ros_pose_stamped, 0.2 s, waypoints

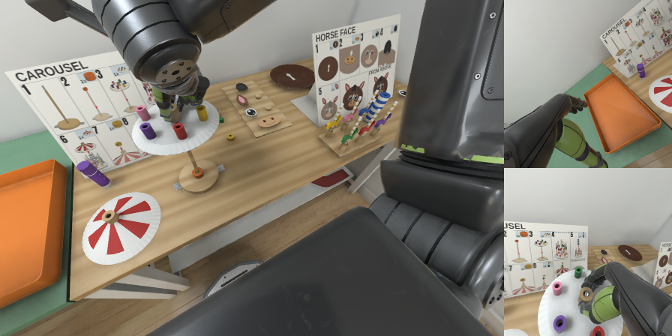R 435 -39 253, 26 31 -92, 80 -60 2, 20, tips 15 30 124, 24 65 125, 6 65 125, -10 43 56, -22 41 51. L 330 483 301, -1 0 -100, -100 0 1, 96, tips 15 12 123, 21 -106 124, 4 -106 125, -13 -107 122, -28 -104 102. Base. Head -29 54. Camera 84 -33 486, 51 -28 -81, -48 -88 0
right_pose: {position: {x: 0.4346, y: -0.0388, z: 0.2532}, orientation: {x: -0.875, y: -0.438, z: -0.189, w: 0.082}}
right_gripper: {position: 0.0196}
right_thumb: {thumb_x: 0.0153, thumb_y: 0.0301, thumb_z: 0.1239}
right_index: {index_x: 0.0241, index_y: 0.0646, index_z: 0.1254}
right_middle: {middle_x: 0.0057, middle_y: 0.0648, middle_z: 0.1252}
right_ring: {ring_x: -0.0101, ring_y: 0.0433, ring_z: 0.0557}
right_little: {little_x: -0.0218, little_y: 0.0415, little_z: 0.0510}
left_pose: {position: {x: 0.3301, y: 0.4830, z: 0.3006}, orientation: {x: 0.708, y: -0.706, z: -0.002, w: 0.003}}
left_gripper: {position: 0.0960}
left_thumb: {thumb_x: 0.0151, thumb_y: 0.0120, thumb_z: 0.1231}
left_index: {index_x: 0.0211, index_y: -0.1056, index_z: 0.1242}
left_middle: {middle_x: 0.0040, middle_y: -0.1062, middle_z: 0.1253}
left_ring: {ring_x: -0.0125, ring_y: -0.1069, ring_z: 0.1215}
left_little: {little_x: -0.0281, little_y: -0.1044, little_z: 0.1022}
base: {forward: 0.0000, left: 0.0000, turn_left: 0.000}
head: {pan: -0.498, tilt: 0.949}

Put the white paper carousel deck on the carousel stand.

right_pose: {position: {x: 0.4340, y: -0.0386, z: 0.2168}, orientation: {x: -0.875, y: -0.438, z: -0.188, w: 0.082}}
right_gripper: {position: 0.0051}
right_thumb: {thumb_x: 0.0173, thumb_y: 0.0511, thumb_z: 0.1168}
right_index: {index_x: 0.0219, index_y: 0.0547, index_z: 0.1220}
right_middle: {middle_x: 0.0055, middle_y: 0.0540, middle_z: 0.1210}
right_ring: {ring_x: -0.0103, ring_y: 0.0437, ring_z: 0.0555}
right_little: {little_x: -0.0211, little_y: 0.0406, little_z: 0.0518}
left_pose: {position: {x: 0.3299, y: 0.4832, z: 0.3004}, orientation: {x: 0.708, y: -0.706, z: -0.002, w: 0.004}}
base: {forward: -0.0002, left: 0.0000, turn_left: 0.000}
head: {pan: -0.497, tilt: 0.949}
